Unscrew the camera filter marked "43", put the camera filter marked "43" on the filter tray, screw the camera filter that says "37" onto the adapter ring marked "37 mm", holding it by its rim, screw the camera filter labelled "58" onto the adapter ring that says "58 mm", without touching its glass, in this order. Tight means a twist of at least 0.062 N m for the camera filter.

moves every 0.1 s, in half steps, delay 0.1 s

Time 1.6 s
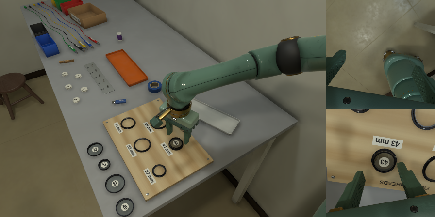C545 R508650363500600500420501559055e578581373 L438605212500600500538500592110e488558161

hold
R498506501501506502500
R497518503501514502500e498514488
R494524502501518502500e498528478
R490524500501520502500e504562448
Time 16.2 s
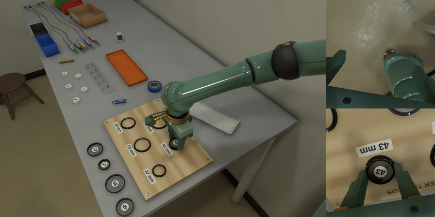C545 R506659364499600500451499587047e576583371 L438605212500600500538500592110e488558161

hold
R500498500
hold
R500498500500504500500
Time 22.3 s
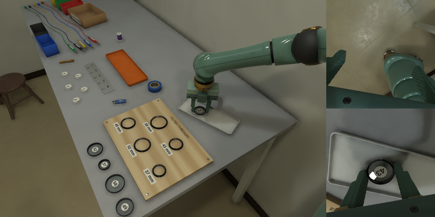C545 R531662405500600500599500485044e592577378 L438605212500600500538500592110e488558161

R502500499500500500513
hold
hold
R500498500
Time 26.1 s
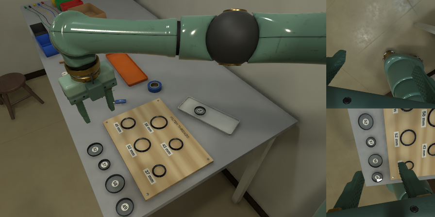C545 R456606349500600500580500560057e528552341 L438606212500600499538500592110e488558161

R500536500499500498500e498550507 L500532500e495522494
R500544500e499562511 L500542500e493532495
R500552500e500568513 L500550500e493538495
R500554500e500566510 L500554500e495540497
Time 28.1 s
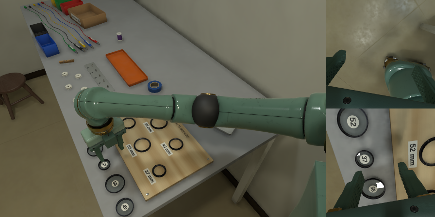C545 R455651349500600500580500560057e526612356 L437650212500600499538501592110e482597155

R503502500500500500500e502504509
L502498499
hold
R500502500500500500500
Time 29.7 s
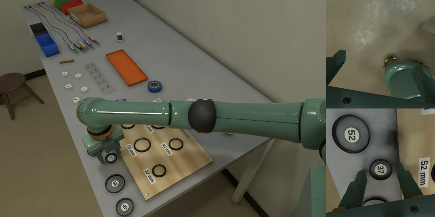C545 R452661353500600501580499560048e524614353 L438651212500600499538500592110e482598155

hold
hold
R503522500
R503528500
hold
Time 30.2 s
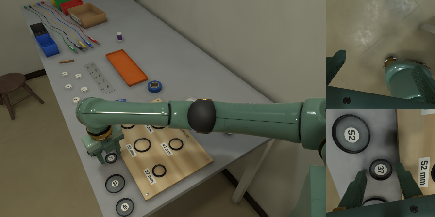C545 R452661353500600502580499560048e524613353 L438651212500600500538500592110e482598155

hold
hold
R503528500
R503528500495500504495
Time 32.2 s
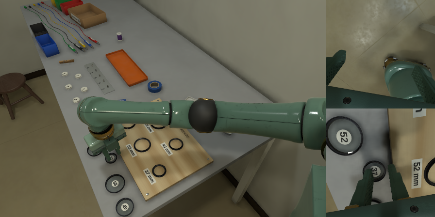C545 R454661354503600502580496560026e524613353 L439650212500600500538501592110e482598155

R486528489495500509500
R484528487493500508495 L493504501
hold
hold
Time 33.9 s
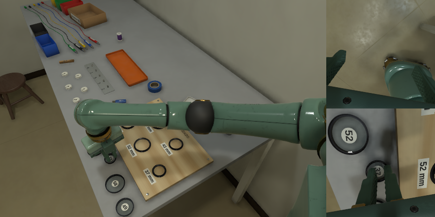C545 R453662353503600502580496560013e523613353 L438651212500600499538500592110e481598155

hold
R503494503
R503484503500498500500
R499474498497488503500 L500500497
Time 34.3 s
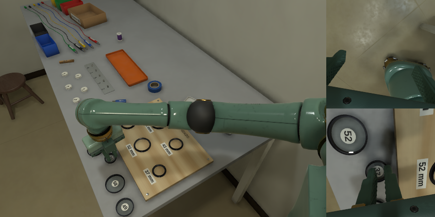C545 R453661354503600502579497561014e524613354 L438651212500600499539500592110e481598155

R497474497495482507500
R499484498497486505500
hold
hold
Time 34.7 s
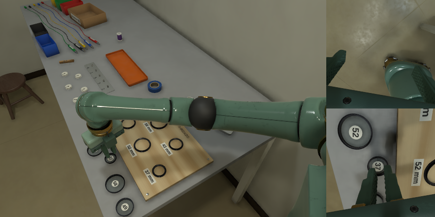C545 R453657353500600500573501568014e525613355 L438651212500600499538500592110e482598155

R497500497500462500535
R495500497500422500500
R496502498499406498500
R499504498499402498500
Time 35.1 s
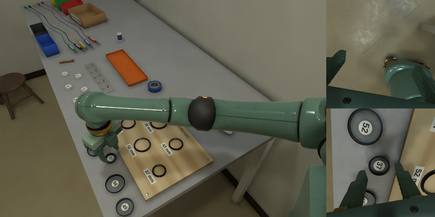C545 R452657353500600500534500594049e524612354 L437651212500600499538500592110e482598155

R502506499500406500500
R502508499498420501500
R501512502498452501500
R503518500500484500500
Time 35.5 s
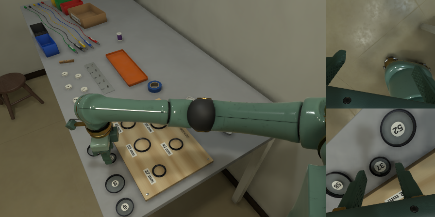C545 R452659353500600500480500598049e524613354 L438651212500600499538500592110e482598155

R502520499
R502518499
R502510499
R501504502
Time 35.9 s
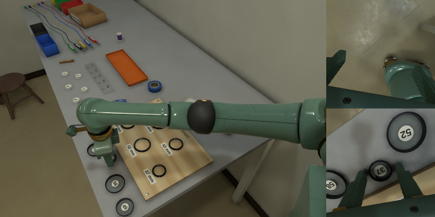C545 R452663353500600500477500597049e524615353 L437651212500600499538500592110e482598155

hold
hold
R499498498
R499496498
hold
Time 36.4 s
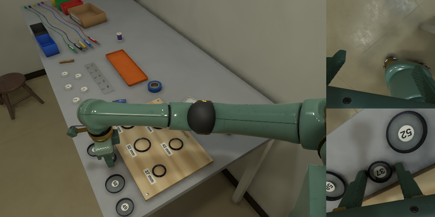C545 R452663353500600500478500597049e524614353 L438651212500600499538500592110e482598155

R502498499
hold
hold
R500500500500500500495
hold
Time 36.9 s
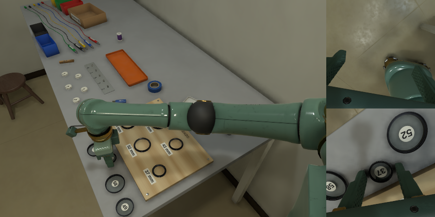C545 R452663353500600500478500597046e524614353 L437651212500600499538500592110e482598155

R502498499500500500495
R502498499500500500495
R501500502500500500495
R500498500500500500495
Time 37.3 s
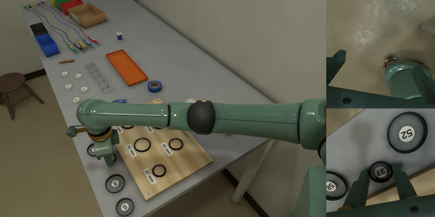C545 R452663353500600500478500597038e524614353 L438651212500600499538500592110e482598155

hold
R502500499500500500495
R503496500
R501482502
R504466499500494500500
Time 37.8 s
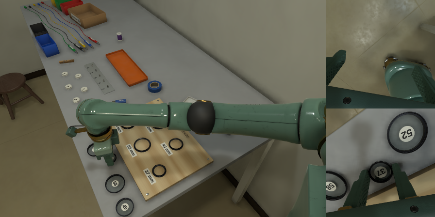C545 R452662353500600500478500597038e524614353 L437651212500600499538500592110e482598155

R524456491500470500500
R547452485498444501500
R569456480497432500500
R582464474497430497500
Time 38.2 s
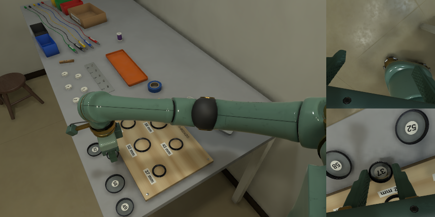C545 R461652350498600500445499584038e531617361 L437651212500600499538500592110e482598155

R590476471499430496500
R594484470499430496500
R594492470497428497500
R591502470497428497500
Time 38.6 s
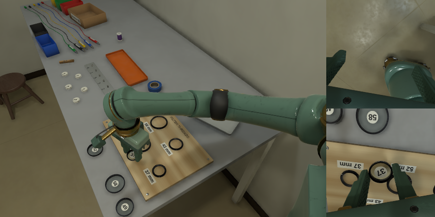C545 R481648343499600500410499544038e543619372 L438651212500600499538500592110e482598155

R574512476497430497500
R549516484500434497500
R525512490500458497500
hold
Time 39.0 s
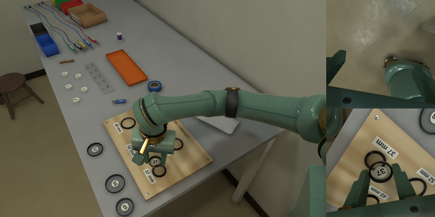C545 R492651340500600500400500501038e550623374 L438651212500600499538500592110e482598155

hold
hold
R504516499
R506530501
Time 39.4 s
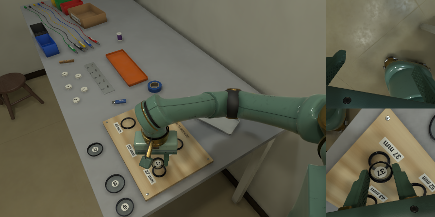C545 R492651340500600500400500500038e551624374 L437651212500600499538500592110e482598155

R504534499
R504530499e512534480
R504522499
R502512499500508500500
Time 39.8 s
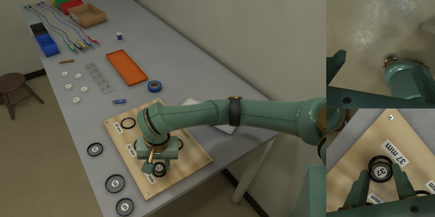C545 R493658340500600500400500500038e553631370 L438651212500600499538500592110e482598155

R503506497500548500500
R503502497500592500500e501484514
R502502499500612500500
R500502497500618500500
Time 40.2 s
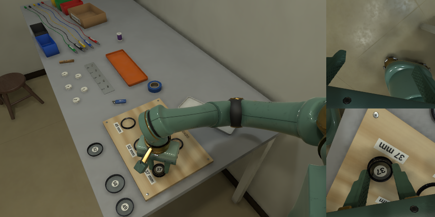C545 R493659340500600500411500545038e553628373 L438651212500600499538500592110e482598155

R500502497500618500500e499476518
R500502500500616500500 L500500500
R500502500500616500500
R500500500500618500500
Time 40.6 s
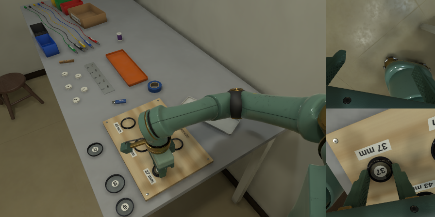C545 R494659339500600500490500599038e553622377 L438651212500600499538500592110e482598155

R500500500501618502500e497480513
R498500501501616502500
R498500501500616500500
R498500501500616500500
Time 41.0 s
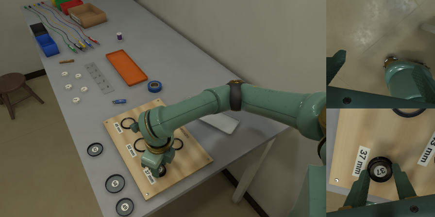C545 R494659339500600500563500578038e552616380 L438651212500600499538500592110e482598155

R498500501501616502500
R498500501501616502500e498484507
R498500501501616502500
R498500501501616502500
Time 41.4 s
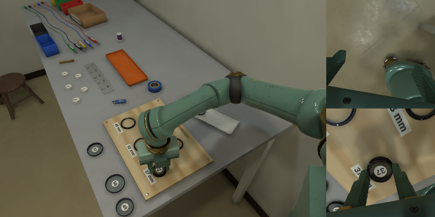C545 R493659339500600500599500489038e551612382 L438651212500600499538500592110e482598155

R498500501500616503500
R498500501498616501500
R500500503500616500500
R498498501500616500500e498486504
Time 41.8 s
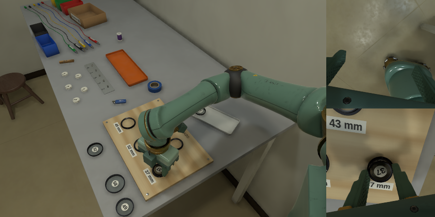C545 R493660339500600500554500416038e551607383 L438651212500600499538500592110e482598155

R498498501500616500500
R500498500501616502500
R500498500501616502500
R500498500498616501500
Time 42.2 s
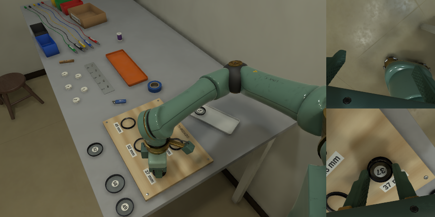C545 R493660339500600500480500402038e550603384 L438651212500600499538500592110e482598155

R500498500498618501500
R500498500500616500500
R499498498500616503500
R499498498500610503500
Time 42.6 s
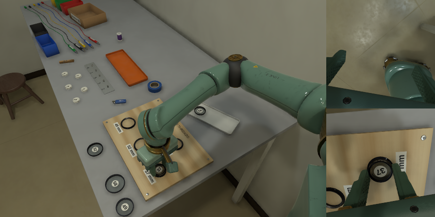C545 R494660340501600500411501454038e549599385 L438651212500600499538500592110e482598155

R499498498498580501500
R499498498498546501500
R497498497498530501500
R496498495500524503500e484444500
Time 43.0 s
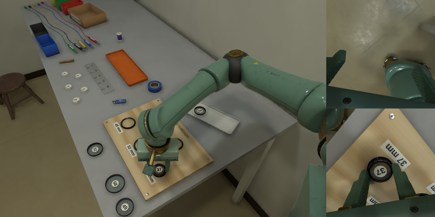C545 R494660340501600500400501505038e549597385 L438651212500600499538500592110e482598155

R496498498501516502500e484434500
hold
R497496500 L500500500
hold
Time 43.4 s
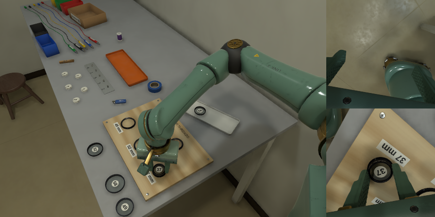C545 R494660340501600500401501516038e547588385 L438651212500600499538500592110e482598155

R500500500500500500500
hold
hold
hold
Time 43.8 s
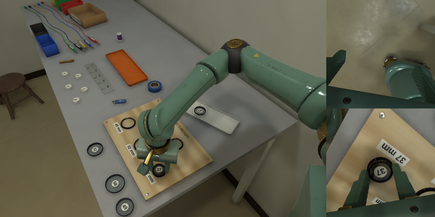C545 R494660340501600500401501517038e547588385 L438651212500600499538500592110e482598155

R500500500500500500500
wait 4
R500498500500498500510
R497496500500498503500
hold
R499498498
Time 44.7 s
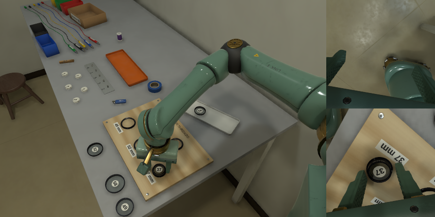C545 R493659340500600500401500516048e547588385 L438651212500600499538500592110e482598155

hold
hold
R503500500500474500500
R503500500500430500500
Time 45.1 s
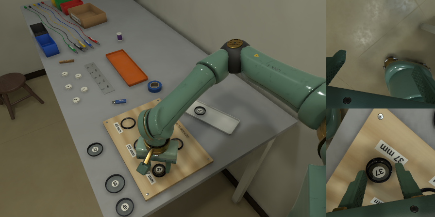C545 R493660339500600500400500508048e547589385 L438651212500600499538500592110e482598155

R503500500502400499500
R503500500502392499500
R503500500500390500500
R503498500500390500500
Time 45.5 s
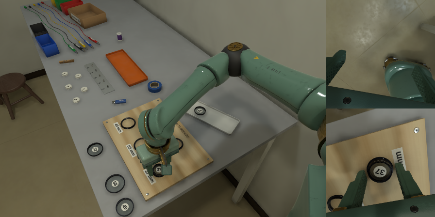C545 R494660340500600500432499427048e548592385 L438651212500600499538500592110e482598155

R502498499502390499500
R500498500502390499500
R500500500502390499500
R500500500500390500500
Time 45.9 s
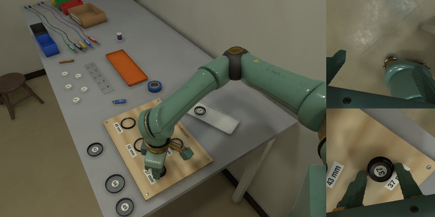C545 R494659339500600500509500400048e549595385 L438651212500600499538500592110e482598155

R502500499500390500500
R503500500502390499500
R501500502502390499500
R500498500500390500500
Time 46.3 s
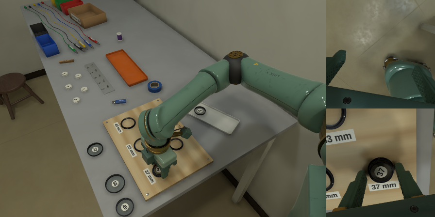C545 R494660340501600500580499441048e549599385 L438651212500600499538500592110e482598155

R502500499500390500500
R502500499500390500500
R500498500500392500500
R500498500501392502500
